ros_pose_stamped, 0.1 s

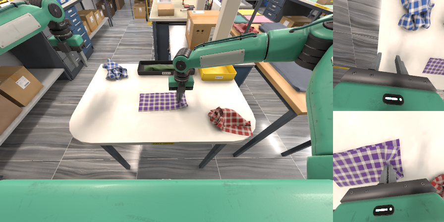R 573 -65 27, -1 0 -100, 4 -100 0, 2. L 672 414 160, 0 0 -100, 0 -100 0, 41. Base. Head 0 52. Camera 131 1 488, 61 0 -79, 0 -100 0
right_pose: {position: {x: 0.5732, y: -0.0645, z: 0.0266}, orientation: {x: -1.000, y: -0.019, z: 0.005, w: 0.001}}
right_gripper: {position: 0.0022}
left_pose: {position: {x: 0.6719, y: 0.4144, z: 0.1605}, orientation: {x: -1.000, y: 0.001, z: -0.002, w: 0.000}}
left_gripper: {position: 0.0408}
base: {forward: 0.0000, left: 0.0000, turn_left: 0.000}
head: {pan: -0.001, tilt: 0.908}

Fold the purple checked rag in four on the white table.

right_pose: {position: {x: 0.5732, y: -0.0627, z: 0.0378}, orientation: {x: -1.000, y: -0.019, z: 0.004, w: 0.002}}
right_gripper: {position: 0.0002}
left_pose: {position: {x: 0.6718, y: 0.4145, z: 0.1605}, orientation: {x: -1.000, y: 0.001, z: -0.002, w: 0.000}}
